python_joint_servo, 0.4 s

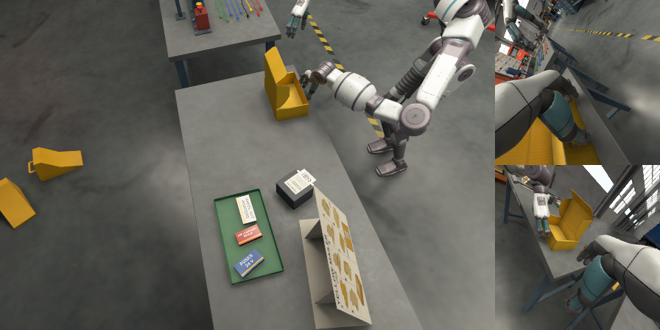R joints 83 86 -72 122 86 -33 -7, 602 -341 968, 14 11 -98, 75 64 18, 100, tips 21 -2 153, 30 118 155, 6 118 154. L joints 75 39 -66 106 72 -55 -49, 666 3 837, 34 -5 -94, 14 99 0, 90, tips 21 -3 153, 30 -113 155, 6 -113 154. Torso joints 469. Base. Camera 1174 1320 2149, -7 -58 -81, -97 22 -8
right.servo_j([1.454, 1.494, -1.257, 2.128, 1.500, -0.582, -0.123])
right.gripper.move(0.100)
right.move_thumb(0.021, -0.002, 0.153)
right.move_index(0.030, 0.118, 0.155)
right.move_middle(0.006, 0.118, 0.154)
left.servo_j([1.303, 0.685, -1.156, 1.851, 1.261, -0.955, -0.849])
left.gripper.move(0.090)
left.move_thumb(0.021, -0.003, 0.153)
left.move_index(0.030, -0.113, 0.155)
left.move_middle(0.006, -0.113, 0.154)
torso.move(0.469)
base.move(0.000, 0.000, 0.000)

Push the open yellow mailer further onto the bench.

right.gripper.move(0.099)
right.move_thumb(0.022, -0.002, 0.153)
right.move_middle(0.006, 0.117, 0.154)
left.servo_j([1.303, 0.685, -1.156, 1.852, 1.260, -0.955, -0.849])
left.move_middle(0.006, -0.114, 0.154)
base.move(0.017, 0.000, 0.000)
